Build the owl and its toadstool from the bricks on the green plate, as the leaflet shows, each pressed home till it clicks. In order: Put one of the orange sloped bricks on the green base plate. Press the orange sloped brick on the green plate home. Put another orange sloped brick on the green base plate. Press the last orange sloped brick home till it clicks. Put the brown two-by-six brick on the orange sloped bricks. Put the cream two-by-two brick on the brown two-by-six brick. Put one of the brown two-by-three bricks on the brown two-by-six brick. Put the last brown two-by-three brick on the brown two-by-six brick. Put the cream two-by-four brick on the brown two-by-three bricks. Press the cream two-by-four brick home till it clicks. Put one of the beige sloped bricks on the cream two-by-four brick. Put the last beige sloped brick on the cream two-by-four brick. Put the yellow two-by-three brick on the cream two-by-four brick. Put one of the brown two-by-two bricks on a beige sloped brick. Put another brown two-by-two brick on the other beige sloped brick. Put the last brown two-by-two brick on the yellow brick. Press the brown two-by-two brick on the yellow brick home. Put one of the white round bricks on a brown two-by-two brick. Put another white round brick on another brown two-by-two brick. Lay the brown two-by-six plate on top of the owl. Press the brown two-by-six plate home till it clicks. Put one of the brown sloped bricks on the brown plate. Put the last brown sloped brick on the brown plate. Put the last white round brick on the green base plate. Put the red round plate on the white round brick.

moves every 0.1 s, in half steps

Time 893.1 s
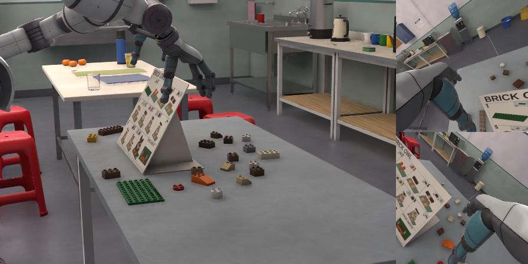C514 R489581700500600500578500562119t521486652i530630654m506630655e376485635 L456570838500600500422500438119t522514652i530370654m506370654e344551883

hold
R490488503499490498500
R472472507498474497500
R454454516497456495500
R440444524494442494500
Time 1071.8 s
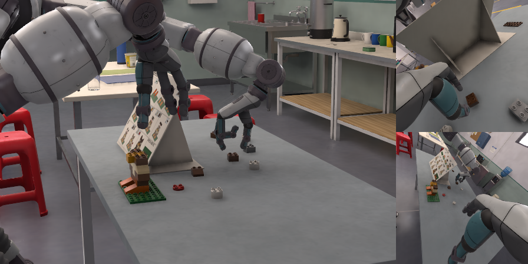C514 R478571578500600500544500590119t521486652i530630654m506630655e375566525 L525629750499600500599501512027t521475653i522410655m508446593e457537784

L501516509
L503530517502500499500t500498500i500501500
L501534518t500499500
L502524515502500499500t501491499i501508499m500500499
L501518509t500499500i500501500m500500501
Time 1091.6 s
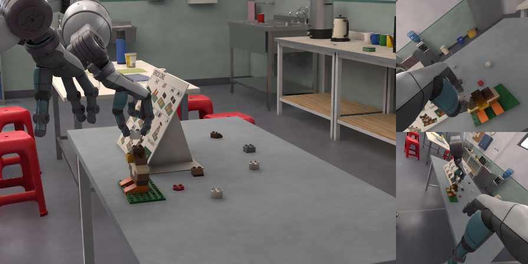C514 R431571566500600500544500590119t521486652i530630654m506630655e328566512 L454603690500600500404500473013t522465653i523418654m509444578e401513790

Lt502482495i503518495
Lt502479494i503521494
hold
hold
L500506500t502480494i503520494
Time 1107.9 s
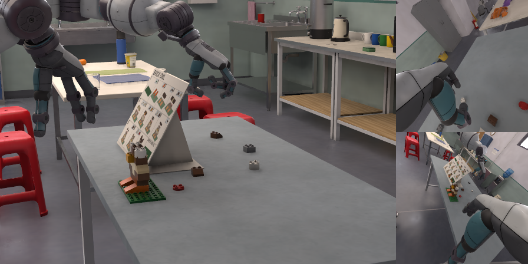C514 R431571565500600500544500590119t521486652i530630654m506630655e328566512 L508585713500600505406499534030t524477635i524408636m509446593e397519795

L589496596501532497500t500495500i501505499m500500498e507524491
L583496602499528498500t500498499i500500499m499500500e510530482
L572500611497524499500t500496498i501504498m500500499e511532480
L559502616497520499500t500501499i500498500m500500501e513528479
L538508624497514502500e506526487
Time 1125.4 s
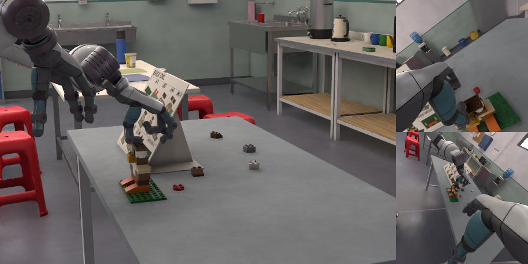C514 R430571565500600500544500590119t521486652i530630654m506630655e328566512 L465612684504600500404504471028t522474631i524406638m509445593e391571782

Lt501509509
L502544503t500510510
L506532503t500511510
L510516506t500512510
L513504506t500512508
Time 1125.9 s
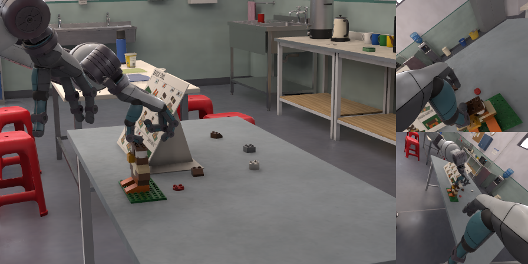C514 R430571565500600500544500590119t521486652i530630654m506630655e328566512 L466610684504600500405504471031t523477636i524406638m509445593e391571782

L510490506t500511506
L506474503501500502500t500509504e510480501
L503456501498500508500e516470500
L501444502498500508500t501497498
L498454501t501493496
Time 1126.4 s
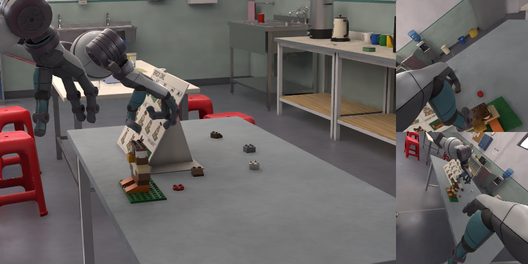C514 R431571565500600500544500590119t521486652i530630654m506630655e328566512 L467600685500600500404500471038t523484640i524406638m509445593e394566782

L500474500t501493496
hold
L500502500
hold
Li500499501
Lt500502504i499495506
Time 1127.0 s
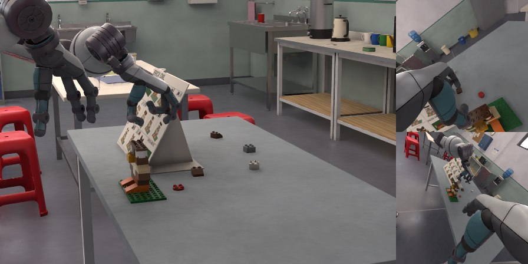C514 R431571565500600500544500590119t521486652i530630654m506630655e328566512 L467598685500600500404500471033t524478637i524405639m509445593e395564782

Lt501512512i497485514
Lt501524515i498474514
Lt498529510i499477508
Lt498522503
Lt497511499i500493499
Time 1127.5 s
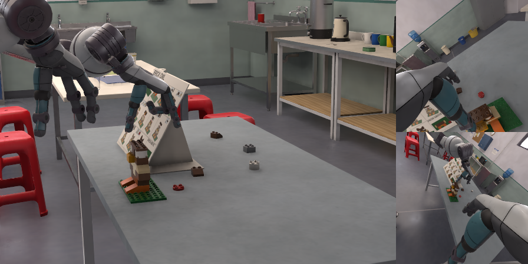C514 R431571565500600500544500590119t521486652i530630654m506630655e328566512 L467598685500600500404500471081t523511653i521374654m509445593e395564782

hold
hold
L508506505t500499501i500502501
L514510512500502500500t500496501i500506501
L520514518t500492501i500509501
L522514522500502500500t500490501i500509500
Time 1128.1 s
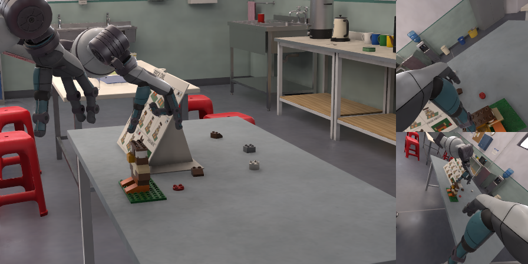C514 R431571565500600500544500590119t521486652i530630654m506630655e328566512 L470600687500600500404500471077t522510653i521380655m509445593e394565783

L526518524500504500500t500488501i500509500
L527518526i500510500e491496517
L531522528502504499500i500510500e491496517
L534522531502506499500t500498498i500510500e489498516
L534526534502506499500t500495499i500510500e489500516
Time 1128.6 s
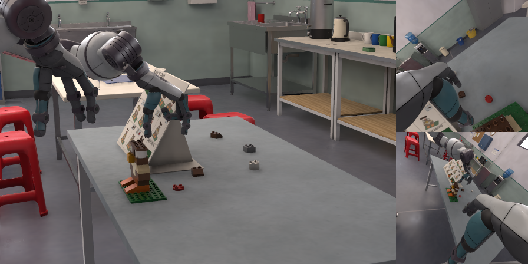C514 R431571565500600500544500590119t521486652i530630654m506630655e328566512 L476604694500600501403500475057t522498654i521394655m509445593e392564786

L535526535502506499500t499492500i500511500
L532530535503506501500t499490500i500510500
L531530533504506500500t500489500i500505500
L529530534507504500500t500490500i500503500
L526532533508504502500t500490500
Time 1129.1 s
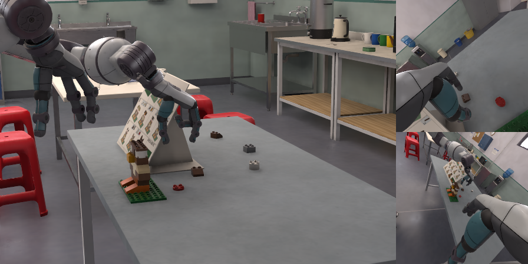C514 R431571565500600500544500590119t521486652i530630654m506630655e328566512 L485612703499600504402500480037t521484653i522408655m509445593e390564789

L525534531510504501500t500499500i500505500
L524536530513502502500t501490499i502514498m500500497e506494494
L522534526514498501500t500499500i500499500m499500500
L521530525514496501500t500498500i499497500m500500501
L517534520513498502500t499500500i499493501
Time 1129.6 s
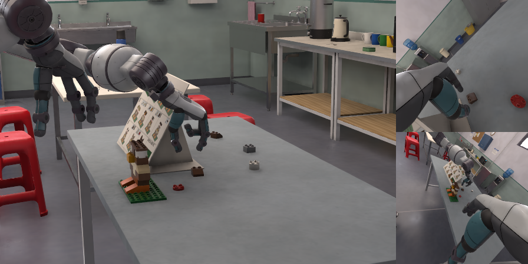C514 R431571565500600500544500590119t521486652i530630654m506630655e328566512 L492621712497599516402500480027t521476653i522412655m508446592e392564787

L516530516510498501500t500499500
L514526515510498501500
L512524512508498502500
L511520510507498500500
L507518508504498500500
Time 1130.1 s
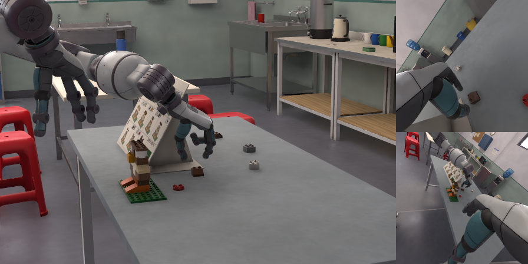C514 R431571565500600500544500590119t521486652i530630654m506630655e328566512 L495628716495597524402500479027t521475653i522410655m509446593e394565783

L503510505
hold
hold
L500500500
hold
L501508497
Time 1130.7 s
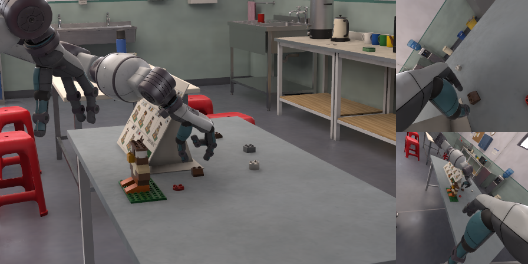C514 R431571565500600500544500590119t521486652i530630654m506630655e328566512 L496629717495597525402500478027t521475653i522410655m509446593e394566782

L502524492e506504490
L503534489501500502500t500499500i500502500
L503532489t501494499i501507499m500500499
L502526492t500498500i500502500m499500500
L500520496t500497500i500504500
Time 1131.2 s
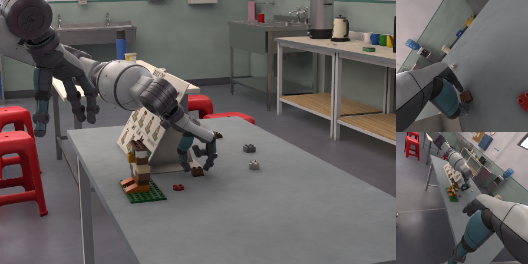C514 R431571565500600500544500590119t521486652i530630654m506630655e328566512 L497637715494597525402499478022t522472653i522414655m508446592e395568779

L500512500t500490498i501510498m500500498
L498508501t500499500i500503500m500500501
Lt500498501i500503501m500500501
L500502500t500493499i501508498m500500499
Lt502478494i504522493m500500496
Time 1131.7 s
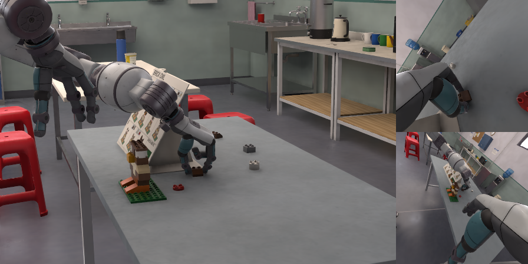C514 R431571565500600500544500590119t521486652i530630654m506630655e328566512 L496638715494597525402500478014t521467653i523420654m508446591e394569779

Lt503471491i505527490
L500492500t503473491i504525491m500500496
L500480500i504526491m500500496
L499460498t503474492i504525491m500500496
L495440496t503476493i503525492m500500496e509472511
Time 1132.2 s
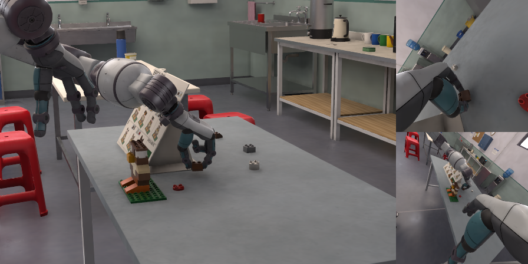C514 R431571565500600500544500590119t521486652i530630654m506630655e328566512 L496633714494597525402500478012t521465653i525420654m508446585e395568779

L487418487500496500500t503477493i502523492m500500496e512462509
L473400474500490500500t503478494i502522493m500500496e517462502
L455396455500484500500t503480495i503520494m500500496e521468488
L435406441501480502500t503481495i503519494m500499497e524478477
L418422432501482502500t503482495i503518494e520486472
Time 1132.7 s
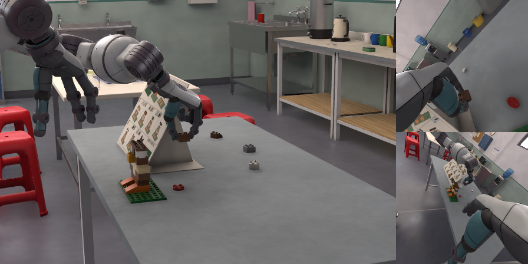C514 R431571565500600500544500590119t521486652i530630654m506630655e328566512 L485608704492597524406501467013t521466653i523420654m508445579e399559779

L401442435501488502500t503483495i503517495e514498476
L392460443501496502500e505506488
L387478453502508503500e500494504
L400492464502514503500e505464516
L425506475501512502500t502481495i503519494e509454516
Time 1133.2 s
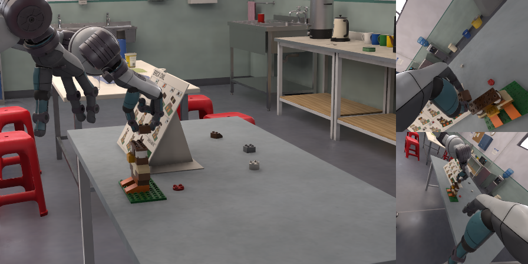C514 R431571565500600500544500590119t521486652i530630654m506630655e328566512 L458600691494597525405502470014t522466653i524420654m508444579e400556779

L454516485e507470508
L480512493500502504500e504488502
hold
hold
hold
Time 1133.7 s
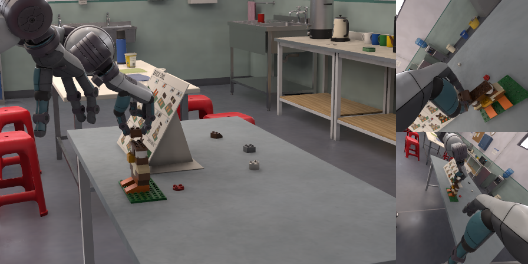C514 R431571565500600500544500590119t521486652i530630654m506630655e328566512 L454602690493596525404500472013t522466653i524420654m508444579e401552780

L501510502502496499500e503494498
L502518503502494499500e506488494
L502518503502494499500e507484496
L501512502e506482499
L499508498500500500500e506480499
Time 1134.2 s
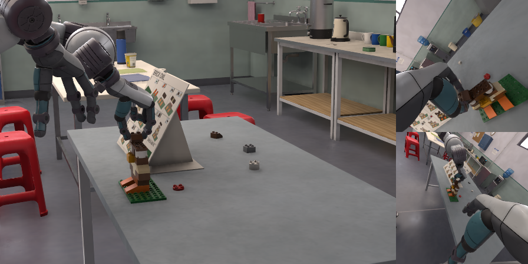C514 R431571565500600500544500590119t521486652i530630654m506630655e328566512 L454606691493596526405501468013t522466653i524420654m508444579e402549779

L498504497e508478498
L498504501e505476501
L499504505e503478505
L502504503e502486503
L507504500t504477494i503522493
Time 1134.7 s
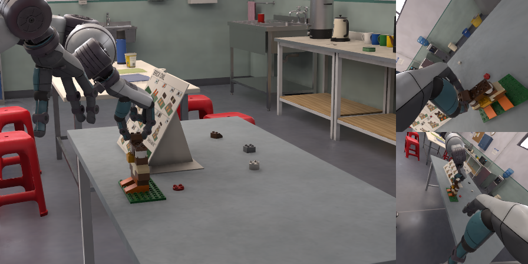C514 R431571565500600500544500590119t521486652i530630654m506630655e328566512 L454606691493596526405501469013t522466653i524420654m508444579e404543780

L504504500t505471491i504527490
L500508500t505470490i504528489
L497516499
L497524499
L498528501
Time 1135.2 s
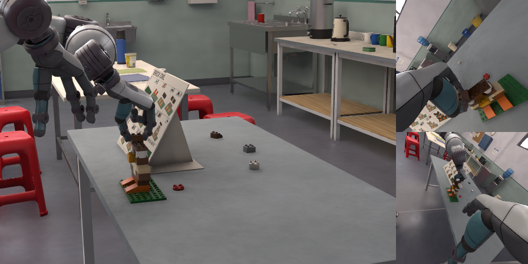C514 R430571565500600500544500590119t521486652i530630654m506630655e328566512 L455607690493596526405502469012t521465652i523420654m508444579e404544779

L499530503t504472490i505529489
L499530503
L499530503
hold
hold
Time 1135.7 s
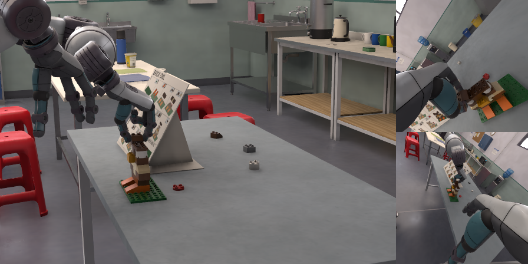C514 R430571565500600500544500590119t521486652i530630654m506630655e328566512 L455608690493596526405502468012t519464652i523420654m508444579e404545779

L499518503t504479494i504523493
L499512503t501493498i501508498
L499508503t500501500i499500500
L499504503i500499500
L499500503
L498496501t501500500
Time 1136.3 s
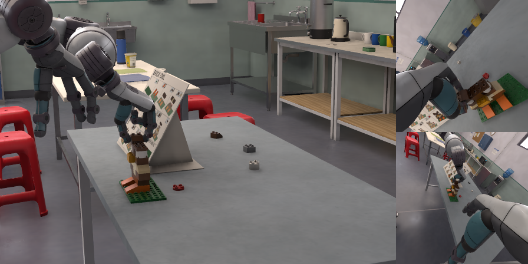C514 R431571565500600500544500590119t521486652i530630654m506630655e328567512 L455608691492596526405501469016t519467652i523417654m508444579e403545779

L498496501t500502500i500498500
Lt500503500i500497500
Lt500503500
L502498499i499498500m500501505
L500492500t501502501i499498500m500502509
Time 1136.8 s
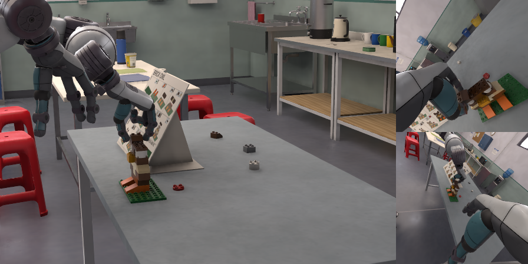C514 R431571565500600500544500590119t521486652i530630654m506630655e328566512 L454607691493596526405501469020t519470652i523414654m508445580e403545780

L501482502t501503501i499497500m500502509e502484503
L503462510498504501500t501504501i499496500m500500504e499470514
L507440524498508504500m500500503e490460534
L513424553497516502500t501502500m500500503e470452567
L521416578493526500500t501501500m500500503e447444596
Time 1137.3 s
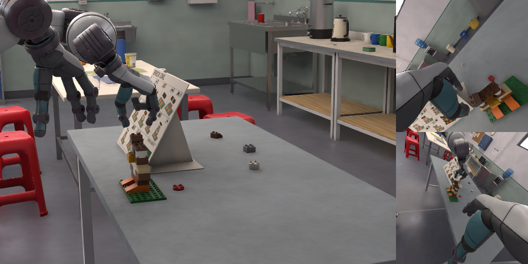C514 R431571565500600500544500590119t521486652i530630654m506630655e328566512 L456595696493597525403500475026t521474653i522409654m508447590e401537787

L525418597491532501500m500499503e427446613
L526420603491534501500e415452615
L527422605490534499500e408456608
L529424604491534501500
L528424599491534501500
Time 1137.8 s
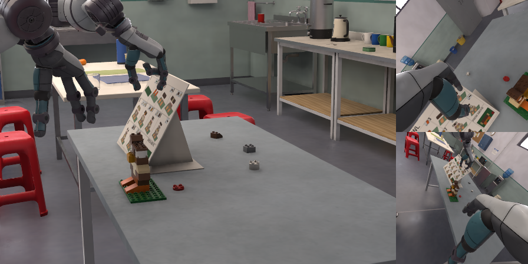C514 R431571565500600500544500590119t521486652i530630654m506630655e328567512 L463574722500598519400499506027t521475653i522409654m509446592e379524814

L525430594491532501500
L521446578491526501500
L517458560494518501500e455482531
L511478531498510501500
L505492509
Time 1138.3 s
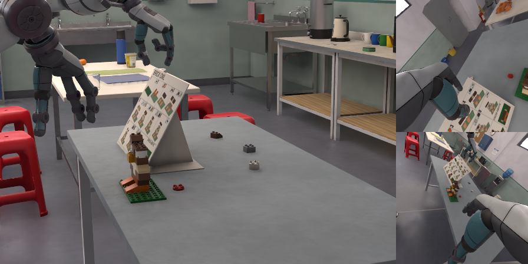C514 R431571566500600500544500590119t521486652i530630654m506630655e328566512 L468560740503599513404500526027t521475653i522409654m509446592e365519825

L501502497500500500500
hold
hold
L499502503
hold
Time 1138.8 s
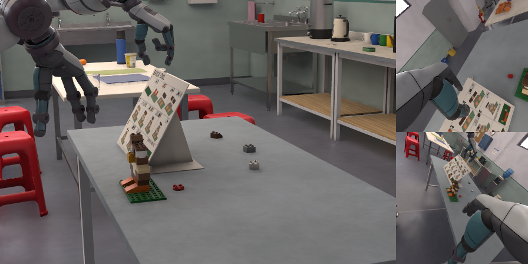C514 R431571565500600500544500590119t521486652i530630654m506630655e328566512 L468560740503599513404500526027t521475653i522409654m509446592e365519825

L499502503
hold
hold
hold
B502502500
B509506500
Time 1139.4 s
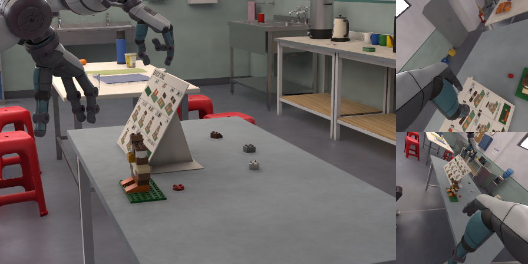C514 R431571566500600500544500590119t521486652i530630654m506630655e328566512 L468560740503599514404500526027t521475653i522409654m509446592e364519826

B519513500
B530521501
B538527501
B544531501
B548533501
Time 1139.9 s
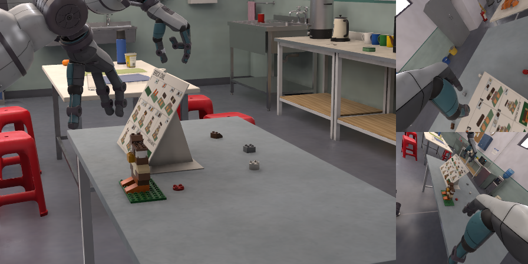C514 R446571584500600500543500590119t521486652i530630654m506630655e341567527 L482561759503599514403500526027t521475653i522409654m509446592e376519841

B550534501
B549534501
B545532501
B540528501
B533523501
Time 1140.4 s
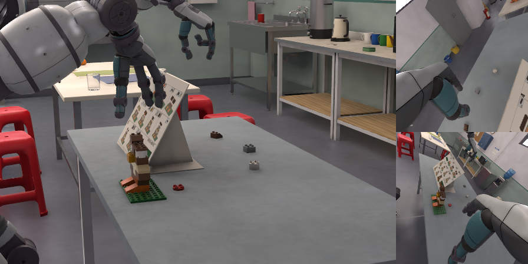C514 R465571608500600500543500590119t521486652i530630654m506630655e361566551 L501561782503599513403499526027t521475653i522409654m509446592e395519865

B524517501
B513510500
hold
hold
hold
